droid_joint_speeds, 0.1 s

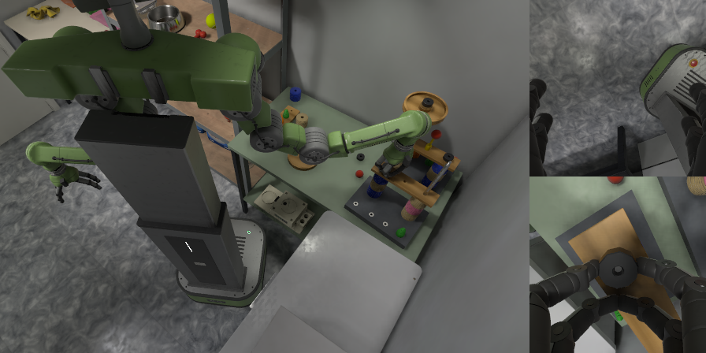R joints 82 22 26 65 118 151 99, 149 -699 958, 0 0 -100, 44 -90 0, 27, tips 17 -21 146, 18 22 146, -18 5 140, -18 -5 140. L joints 102 -20 33 93 130 134 149, 10 508 842, 0 0 -100, 51 -86 0, 126, tips 18 74 147, 18 -74 147, -18 -74 147, -18 74 147. Torso joints 773. Base. Camera -546 -357 1942, 53 9 -84, 12 -99 -3

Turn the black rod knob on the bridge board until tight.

[0.00, 0.00, 0.00, 0.00, 0.00, 0.00, 0.00, 0.91, 0.000, 0.000, 0.000, 0.000, 0.000, 0.000, 0.000, 0.000, 0.000, 0.000, 0.000, 0.000, 0.00, 0.00, 0.00, 0.00, 0.00, 0.00, 0.00, 0.00, 0.000, 0.000, 0.000, 0.000, 0.000, 0.000, 0.000, 0.000, 0.000, 0.000, 0.000, 0.000, 0.000, 0.000, 0.000, 0.00]
